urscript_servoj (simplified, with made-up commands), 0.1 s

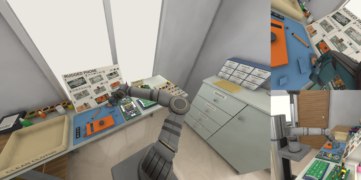R joints 67 63 95 110 -70 48 12, 513 55 893, 0 0 -100, 84 54 0, 1, tips 15 29 90, 16 49 91, 5 37 58. Torso joints 448. Base. Camera 16 119 1432, 69 -35 -63, -46 -89 0
servoj([1.1759, 1.0929, 1.6506, 1.9135, -1.2249, 0.8448, 0.2168])
rq_move(250)
set_thumb([0.015, 0.029, 0.090])
set_index([0.016, 0.049, 0.091])
set_middle([0.005, 0.037, 0.058])
set_torso([0.448])
set_base([0.000, 0.000, 0.0000])

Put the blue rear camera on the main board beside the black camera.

servoj([1.2616, 1.0057, 1.6118, 1.9380, -1.2812, 0.8006, 0.4263])
rq_move(255)
set_thumb([0.015, 0.031, 0.089])
set_index([0.016, 0.046, 0.090])
set_base([0.000, 0.000, 0.0002])
